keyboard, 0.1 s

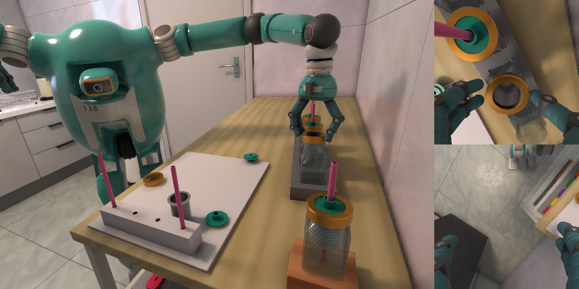R -507 35 474, 0 100 0, 97 0 25, 126, tips 0 -75 146, 12 74 147, -12 74 147. L 231 218 565, 0 100 0, 65 0 -76, 59, tips 0 39 145, 12 -38 146, -12 -37 146. Base. Camera 337, -3 38 93, 100 8 0

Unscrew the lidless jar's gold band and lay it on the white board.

-
